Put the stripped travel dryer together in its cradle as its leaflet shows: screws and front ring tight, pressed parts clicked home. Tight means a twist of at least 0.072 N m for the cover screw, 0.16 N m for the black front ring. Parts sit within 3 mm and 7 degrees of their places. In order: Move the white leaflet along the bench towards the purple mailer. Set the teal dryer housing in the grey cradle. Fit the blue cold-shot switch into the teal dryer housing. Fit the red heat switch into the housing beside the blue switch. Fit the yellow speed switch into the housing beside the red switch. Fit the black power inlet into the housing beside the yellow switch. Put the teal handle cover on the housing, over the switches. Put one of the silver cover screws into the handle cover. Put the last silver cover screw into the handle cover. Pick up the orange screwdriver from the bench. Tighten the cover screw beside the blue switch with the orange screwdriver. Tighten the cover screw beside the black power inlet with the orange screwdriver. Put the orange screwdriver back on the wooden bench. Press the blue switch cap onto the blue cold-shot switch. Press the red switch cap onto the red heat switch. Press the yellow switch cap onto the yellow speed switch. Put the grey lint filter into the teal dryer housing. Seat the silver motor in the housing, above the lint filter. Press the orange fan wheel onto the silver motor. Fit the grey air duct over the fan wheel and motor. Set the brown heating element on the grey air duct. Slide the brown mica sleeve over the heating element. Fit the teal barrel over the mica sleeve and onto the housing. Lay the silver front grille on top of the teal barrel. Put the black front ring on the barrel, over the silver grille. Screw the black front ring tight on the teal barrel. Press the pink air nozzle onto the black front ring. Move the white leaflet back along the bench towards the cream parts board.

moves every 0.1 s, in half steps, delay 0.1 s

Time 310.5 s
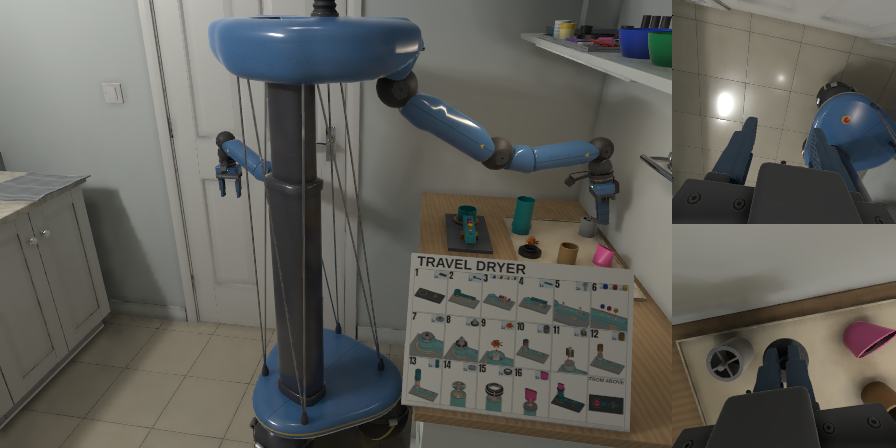C524 R708649601524597495482500402011e614592597 L388673716500600501599500483056e447634667

R500486500 L500488498
hold
hold
hold
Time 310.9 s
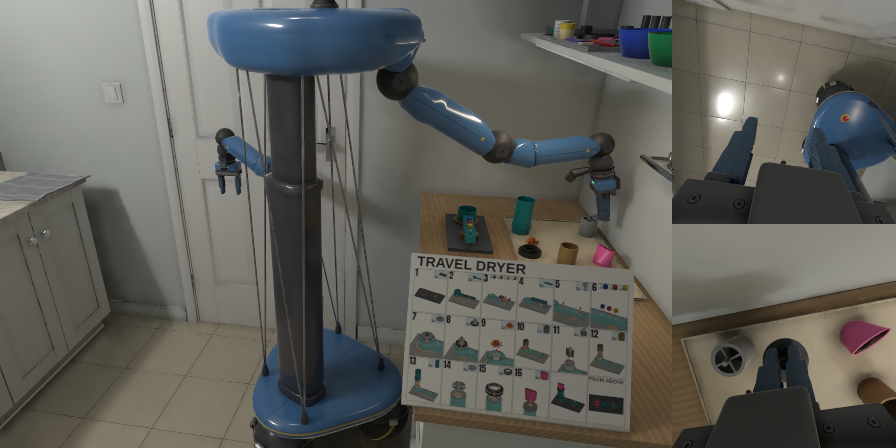C524 R708647601524597495482500402011e614590597 L388671716500600500599500483056e447631666

hold
R476488513500496500500
R450478527500492500500
R428474538500484500500
R412470548500476498500
